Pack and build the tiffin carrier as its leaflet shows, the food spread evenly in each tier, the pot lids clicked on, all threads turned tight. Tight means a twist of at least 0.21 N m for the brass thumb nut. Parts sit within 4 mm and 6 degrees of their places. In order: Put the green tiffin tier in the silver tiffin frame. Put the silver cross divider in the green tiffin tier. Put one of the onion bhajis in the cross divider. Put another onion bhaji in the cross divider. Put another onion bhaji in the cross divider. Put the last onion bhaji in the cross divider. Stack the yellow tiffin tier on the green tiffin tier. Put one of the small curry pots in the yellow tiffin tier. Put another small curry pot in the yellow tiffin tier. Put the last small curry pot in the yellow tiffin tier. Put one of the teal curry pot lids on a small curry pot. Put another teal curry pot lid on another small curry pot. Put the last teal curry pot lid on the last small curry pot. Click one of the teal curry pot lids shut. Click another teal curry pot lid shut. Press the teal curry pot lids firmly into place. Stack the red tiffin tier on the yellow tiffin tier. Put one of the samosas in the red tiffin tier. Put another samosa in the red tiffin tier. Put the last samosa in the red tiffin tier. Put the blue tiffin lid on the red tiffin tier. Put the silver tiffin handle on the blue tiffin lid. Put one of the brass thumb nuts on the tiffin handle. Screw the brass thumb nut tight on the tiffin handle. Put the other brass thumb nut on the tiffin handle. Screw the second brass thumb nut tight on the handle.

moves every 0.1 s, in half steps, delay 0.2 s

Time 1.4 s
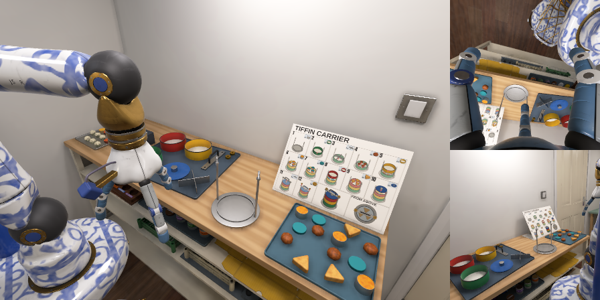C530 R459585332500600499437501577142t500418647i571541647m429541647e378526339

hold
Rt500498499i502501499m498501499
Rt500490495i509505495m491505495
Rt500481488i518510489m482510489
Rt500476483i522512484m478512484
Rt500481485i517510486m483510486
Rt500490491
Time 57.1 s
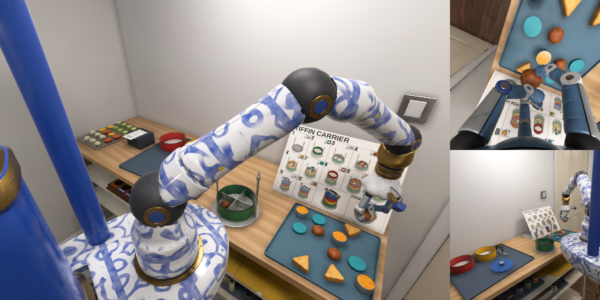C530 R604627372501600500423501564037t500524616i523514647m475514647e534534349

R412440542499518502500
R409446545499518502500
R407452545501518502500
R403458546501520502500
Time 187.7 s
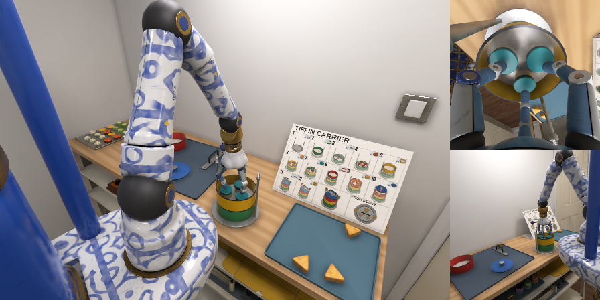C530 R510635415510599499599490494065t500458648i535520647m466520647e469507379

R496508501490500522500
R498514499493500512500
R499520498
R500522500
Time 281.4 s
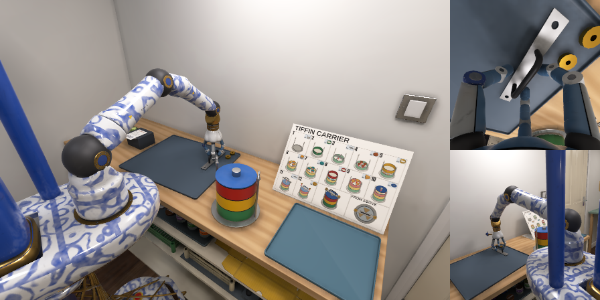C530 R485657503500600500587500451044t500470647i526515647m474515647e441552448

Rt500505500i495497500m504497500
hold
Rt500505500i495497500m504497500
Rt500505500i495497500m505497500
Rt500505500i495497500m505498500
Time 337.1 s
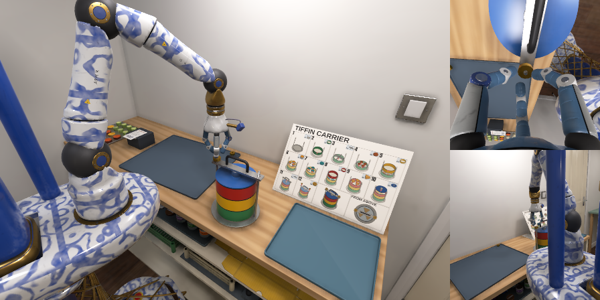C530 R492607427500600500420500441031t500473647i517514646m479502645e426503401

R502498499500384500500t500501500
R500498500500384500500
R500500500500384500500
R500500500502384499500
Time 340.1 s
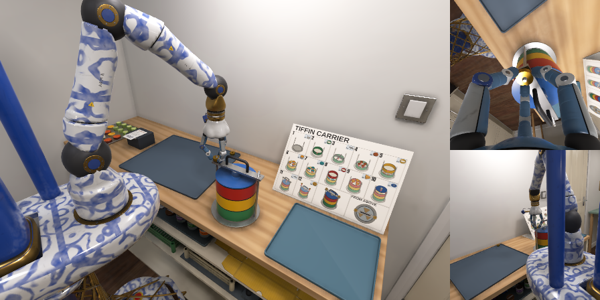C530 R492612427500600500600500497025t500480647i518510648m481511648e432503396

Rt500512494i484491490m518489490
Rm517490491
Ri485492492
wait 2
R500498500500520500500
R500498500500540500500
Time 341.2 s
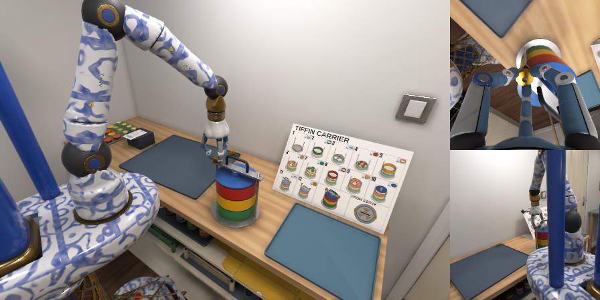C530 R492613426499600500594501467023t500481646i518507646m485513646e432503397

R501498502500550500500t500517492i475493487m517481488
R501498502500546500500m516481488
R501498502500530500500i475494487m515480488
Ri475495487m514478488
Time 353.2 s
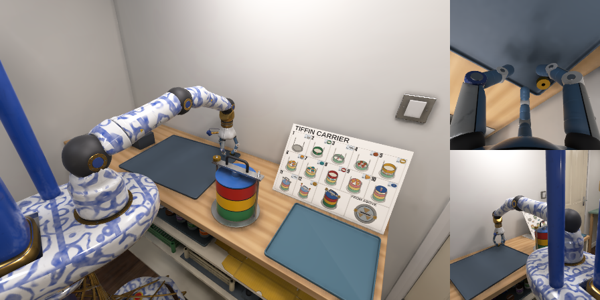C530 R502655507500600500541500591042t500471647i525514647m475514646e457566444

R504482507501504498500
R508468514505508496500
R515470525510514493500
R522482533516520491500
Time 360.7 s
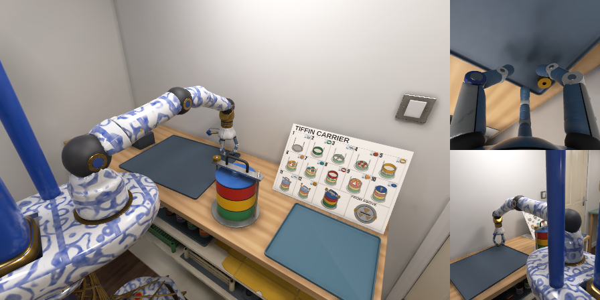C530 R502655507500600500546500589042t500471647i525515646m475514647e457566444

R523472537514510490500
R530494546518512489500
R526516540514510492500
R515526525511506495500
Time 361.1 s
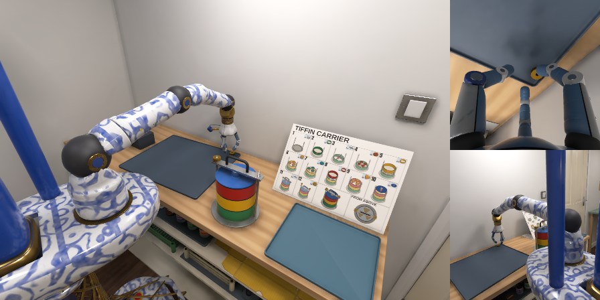C530 R505650511504600505549493587042t500471647i525515646m475514647e457565444

R508520512
hold
hold
hold
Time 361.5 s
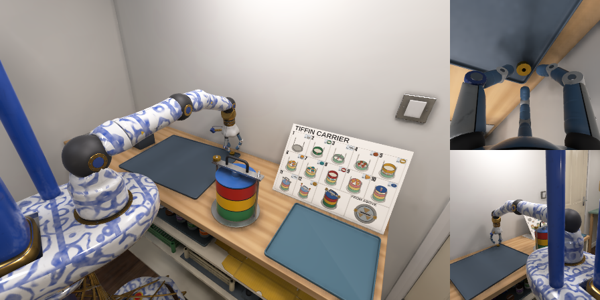C530 R509654517509599513553485583042t500471647i525515646m475514647e457573445

R499514498
R501528498499500498500
R502532499
R500526500
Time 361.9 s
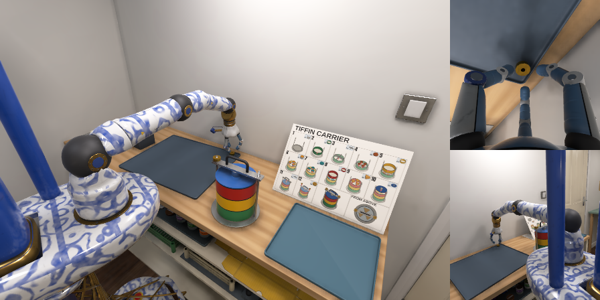C530 R509656517509599513553485583042t500471647i525515646m475514647e457574445

R500516500
hold
hold
hold
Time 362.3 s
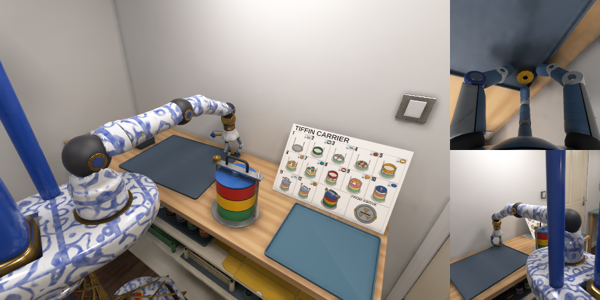C530 R509661517510599512553484583042t500471647i525515646m475514647e457577445

R490500488497502503500t500505500i496498500m504498500
R483500476491502507500
R479500469488500510500i496498500
R479500469486500510500t500503499i497498499m503498499
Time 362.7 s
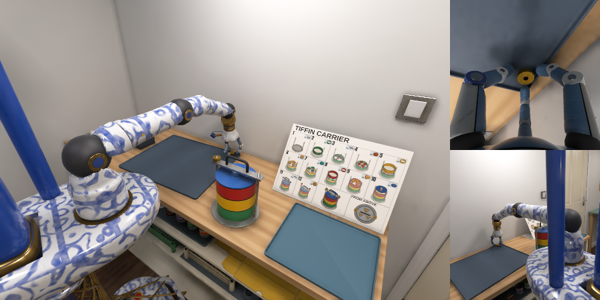C530 R508661515508599511554486583038t500473647i524514646m477514647e457574445

R479502469488500510500t500506498i493496498m508495497
R482502472488500508500t500499500i500499500m501500500
R489500482t500498501i501500501m499501501
Rt500497501
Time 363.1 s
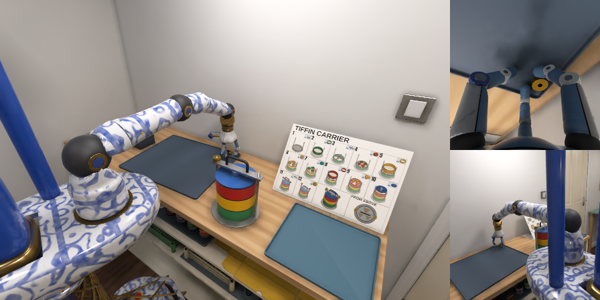C530 R504661510502600503554496584029t500478646i520512646m481511646e457572445

hold
hold
Rt500503500i498499500m502498500
Rt500505500i496498500m504497500
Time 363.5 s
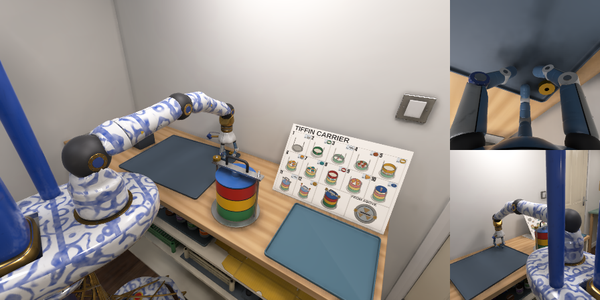C530 R502662507501600500554500584031t500476647i520512647m480512647e457572445

Rt500505500
Rt500505500i496498500m505497500
Rt500505500i496498500m505498500
Rt500505500i496498500m505498500
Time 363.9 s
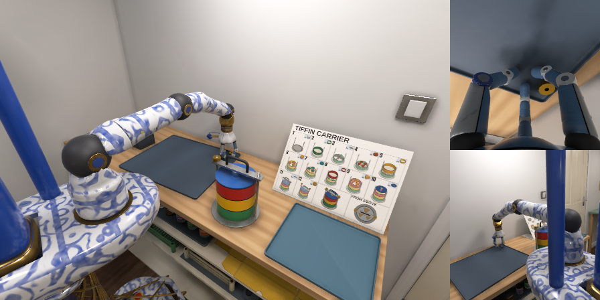C530 R502662507501600500554500584022t500482647i517510647m484509647e457572445

Rt500505500i496497500m505497500
Rt500505500i496497500m505497500
Rt500505500i496497500m505497500
Rt500505500i495498500m505497500
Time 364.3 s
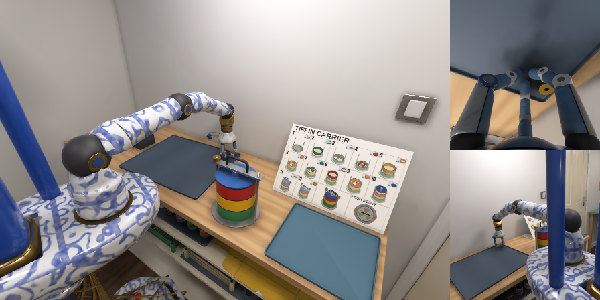C530 R502662507501600500554500584010t500488647i513507647m489506647e457572445

Rt500505500i495498500m505497500
Rt500505500i495497500m505497500
Ri495497500m504498499
Rt500503498i496498498m505497497
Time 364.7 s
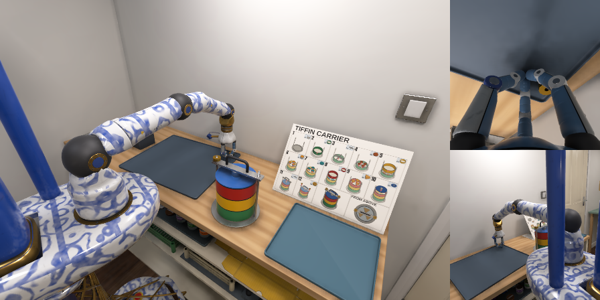C530 R502662507501600500554500584001t500493647i508505647m493504648e457572445

Rt500506497i494496496m508495495
Ri494496496m507495496
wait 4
Rm507496496
hold
hold
Rt500502498i496498498m504498497
Rt500492499i505503499m494503499
Rt500482499i515509499m484509499
Rt500479500i518510500m481511500
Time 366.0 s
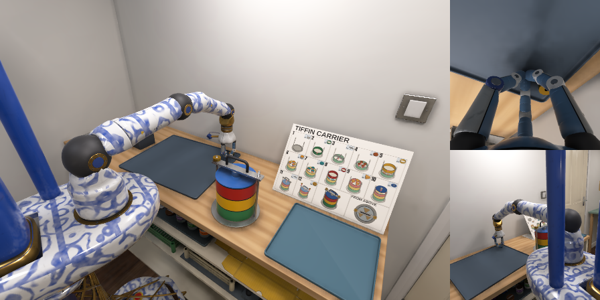C530 R502662507501600500554500584000t500493647i507504647m494504648e457572445

Rt500484500
hold
Ri503502500m497502500
Rm499500499
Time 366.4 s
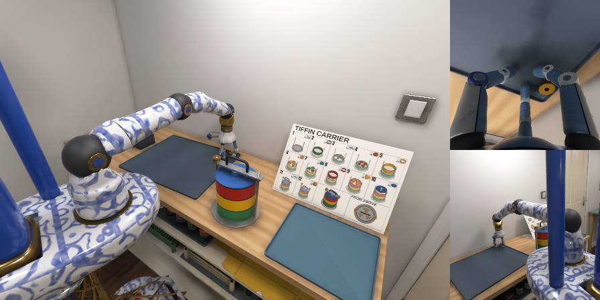C530 R502662507501600500554500584039t500472646i523513647m476514647e457572445

hold
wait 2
R504476505502500499500
R508456512505500496500
R518450528512500492500
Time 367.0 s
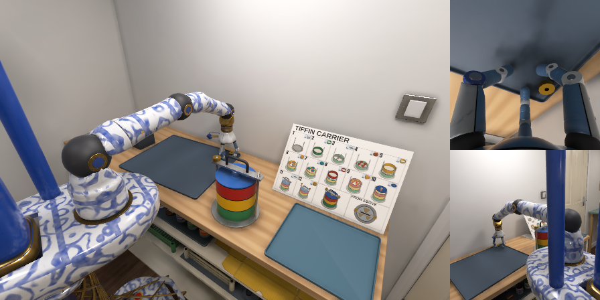C530 R502662507501600500554500584042t500471646i525515647m475515646e457572445

R526462540518500489500
R524488541516500489500
R516508529510500493500
R508512514507500496500
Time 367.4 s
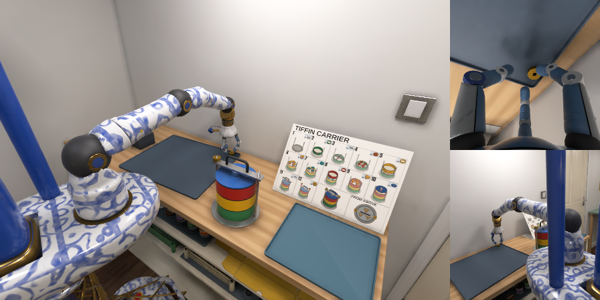C530 R507652514507599509554489584042t500471646i525515647m475515646e457569445

R504504505
hold
hold
R502514499
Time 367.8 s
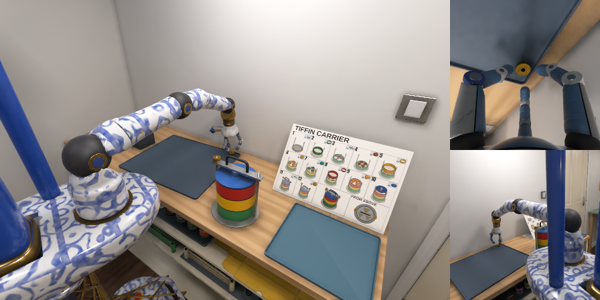C530 R508654517509599513553484583042t500471646i525515647m475515646e457571445

R501528498
R502534499
R500526500
R500516500
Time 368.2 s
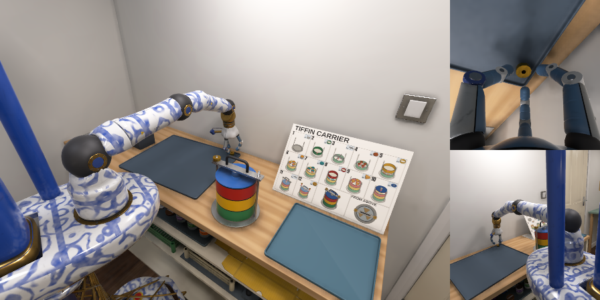C530 R508657517509599513554484583042t500470646i525515647m475515646e457573445

R500506500
hold
hold
Rt500502500i497498500m502499500
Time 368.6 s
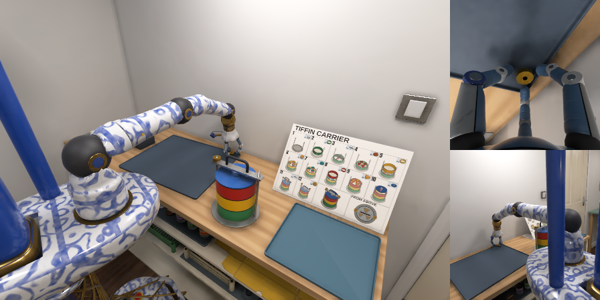C530 R508661517509599513554484583042t500471646i525515647m475515646e457576445

Rt500504500i495497500m504498500
Rt500504500
Rt500504500m504498500
Rt500502500i497498499
Rt500505499i492496497m507496498
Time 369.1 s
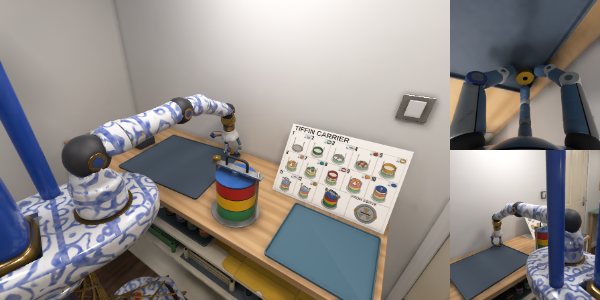C530 R508661517509599513554484583034t500474646i521512647m478513646e457575445

Rt500501500i498499500m501499500
Rt500504499i495497498m505497498
Rt500499501i504502501m498501501
Ri504502501
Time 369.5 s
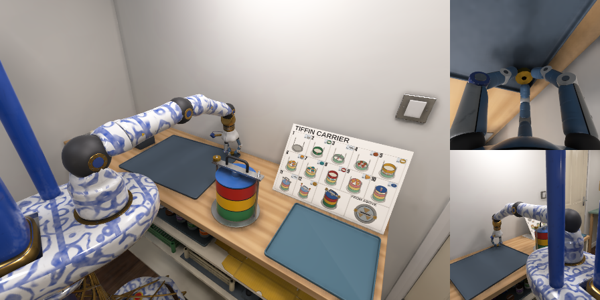C530 R508661517509599513554484583027t500477646i517510646m481511646e457575445

hold
R499500498498498501500i502501501
R492500488495498504500
R483500476491500507500i499500500
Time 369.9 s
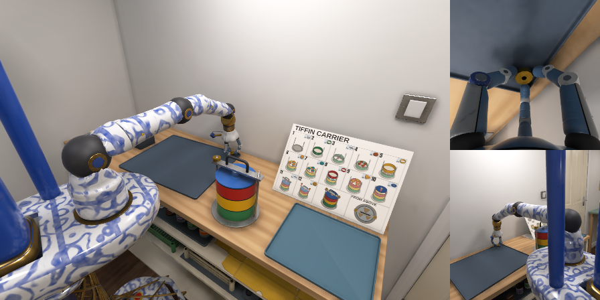C530 R508661517509599513553484583031t500476647i521512647m480512647e457576445

R479500471488500508500
R479500469486500508500
R481502470486500508500m501500500
R482500472490500507500
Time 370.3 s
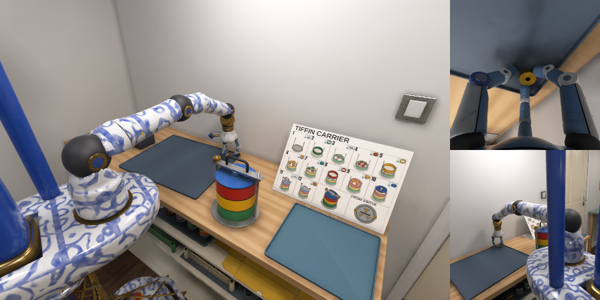C530 R505661512505600506553492584031t500476647i521512647m479512647e457573445

R486500481493500506500i499499500
Rm501499500
hold
Ri499499499
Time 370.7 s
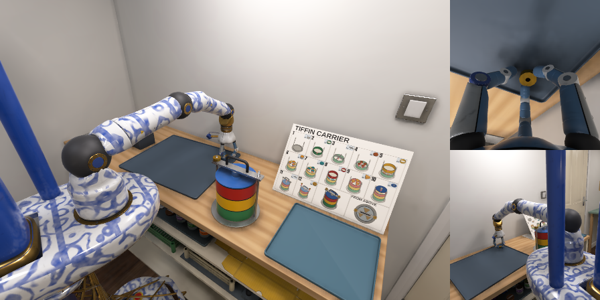C530 R502661507500600500554500584031t500476647i520512647m480512647e457571445

hold
R503502503m501499499
R504502507
hold
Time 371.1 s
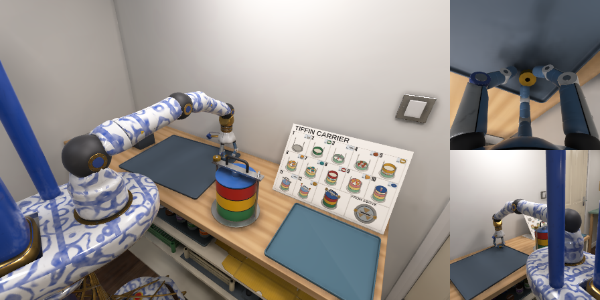C530 R502661507500600500554500584030t500476647i520511647m480511647e457571445

R501500504m500501500
hold
hold
R500498500t500504499i498499500m502499500
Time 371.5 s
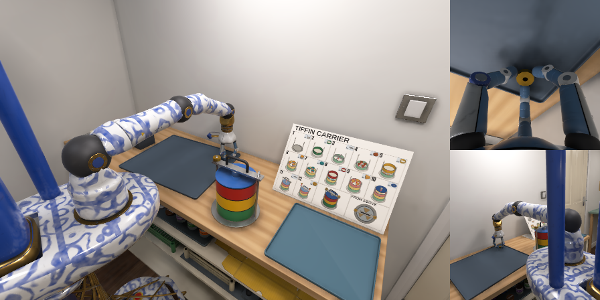C530 R502662508500600500554500584030t500476647i520511646m480511646e457574445

Rt500506499i496498500m504498500
Rt500505500
Rt500499500i499500500m499500500
Rt500503499i496498498m504497498
Rt500507496i491495495m509494495
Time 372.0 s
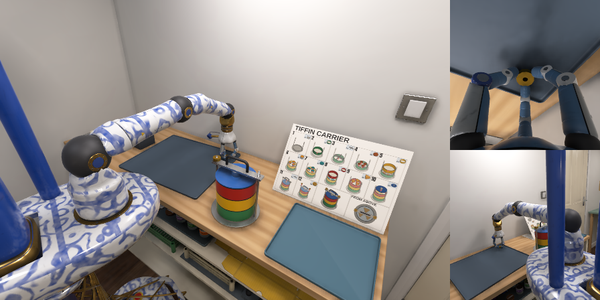C530 R502662508500600500554500584026t500480647i518510647m482511647e457574445

Rt500509496i490494495m511493495
Rt500507497i493496497m509495496
Rt500506498
hold
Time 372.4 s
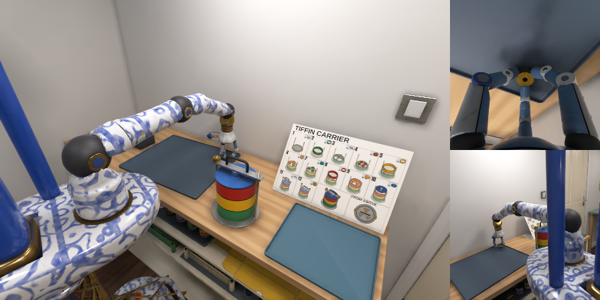C530 R502662508500600500554500584024t500480646i517509646m482511646e457574445

hold
R501472498
R502442493
R505414480t500506497i492496496m508494496
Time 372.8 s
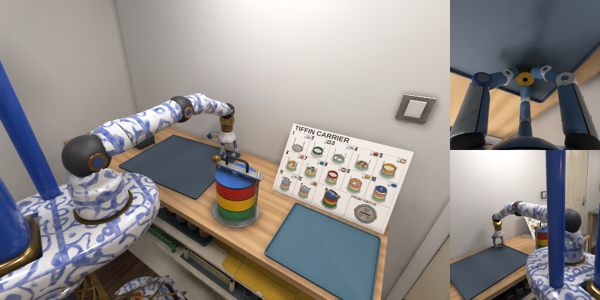C530 R502661508500600500554500584024t500480646i517509646m482511646e457573445

R507402467
R514400454t500507497i490496496m510493495
R517406443t500508497i490495496m511493495
R521412434t500509496i489495495m512493494
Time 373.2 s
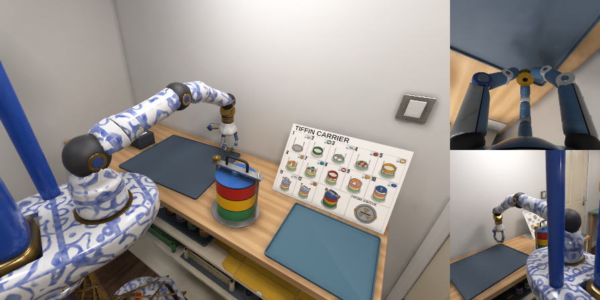C530 R503644504500600501553499585024t500480646i517509646m482510646e457554440

R520418426
R523426419
R525434414m512492494
R528440409
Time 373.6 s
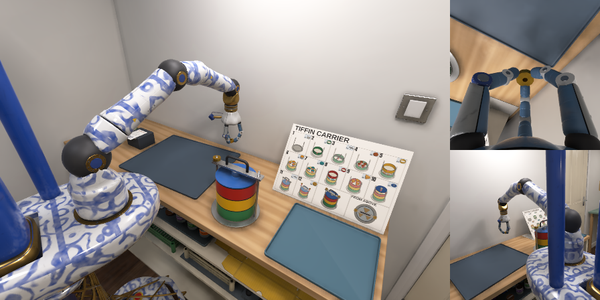C530 R507628492500600501553499585023t500481646i517509646m482511646e457540432

R529446406
R528452402
R530458400
R529462398
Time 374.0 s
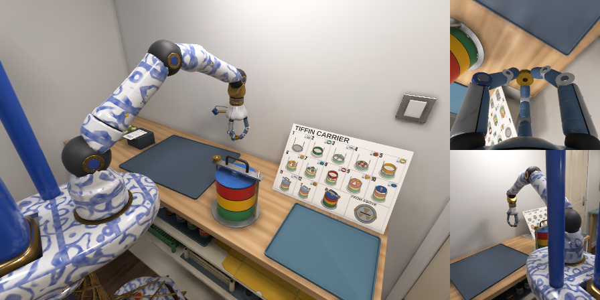C530 R513614471500600501553499585023t500481646i517509646m482510646e455524416

R531466398
R531472398
R531478398
R531484396498498501500
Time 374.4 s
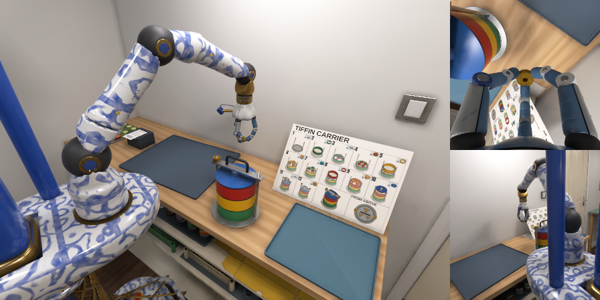C530 R518607452500600501553499585023t500481646i517509646m482510646e454518407

R530486394
R532490393
R532494395
R532502399
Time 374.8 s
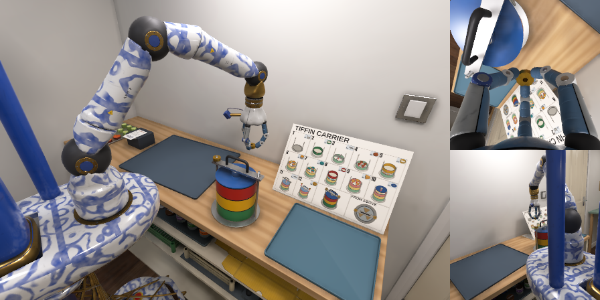C530 R525603427500600500552500585023t500481646i517509646m482510646e454513395

R527508407
R521514427
R513516452
R506512477
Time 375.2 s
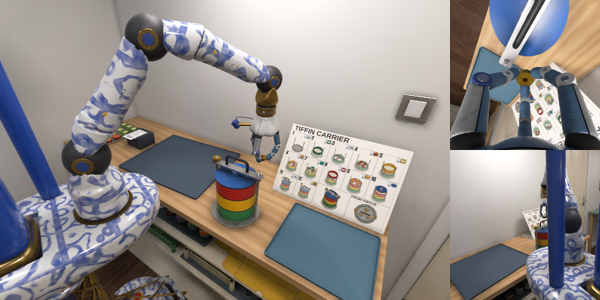C530 R531604407500600500552500585023t500481646i517509646m482510646e456513388

hold
hold
R500498500
hold
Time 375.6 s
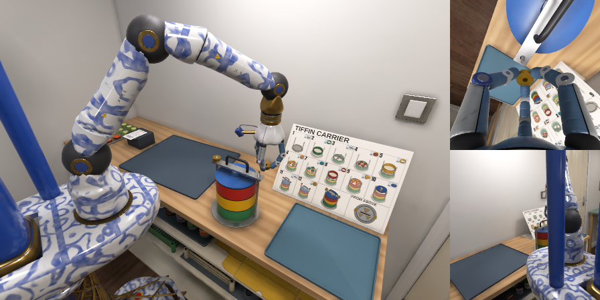C530 R532606403500600500552500585023t500481646i517509646m482510646e457514387

hold
R489500497
R478502496
R474504495
R478506496
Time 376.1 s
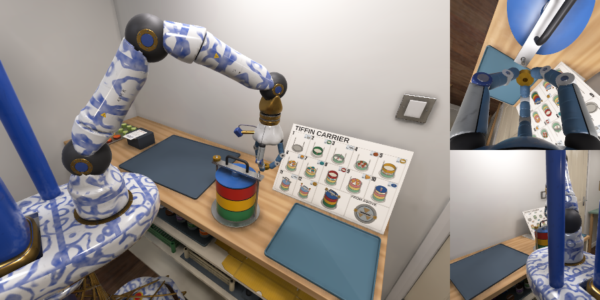C530 R530606402500600500552500585023t500481646i517509646m482510646e456513387

R487506498
hold
hold
hold
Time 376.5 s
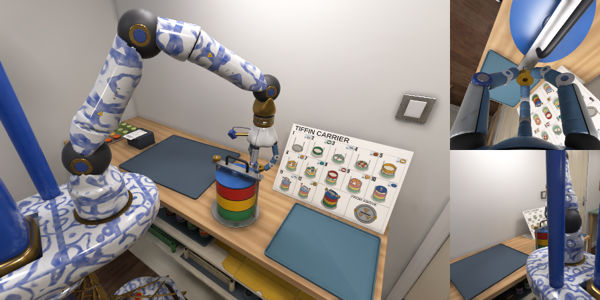C530 R527607402500600500552500585023t500481646i517509646m482510646e454511387

R500502500
R500506500
R500510500
R500510500
R500510500
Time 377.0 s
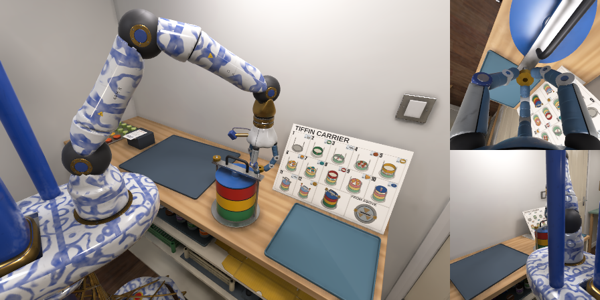C530 R527609402500600500552500585023t500481646i517509646m482510646e454512387

R500510500
R502512499
R502512499
R500508500t500506498i491497497m510493495
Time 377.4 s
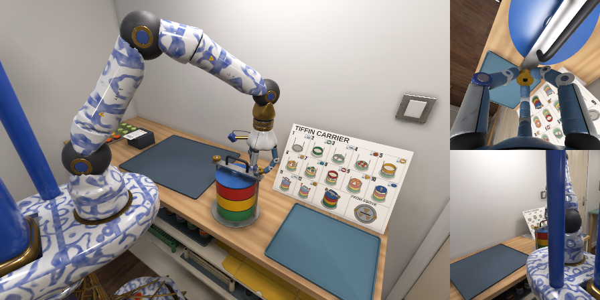C530 R527611402500600500552500585023t500481646i517509646m482510646e455512387

Rt500507497i489496495m511493494
Rt500508497m512492494
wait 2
R502500499500522500500
R502502499500560500500
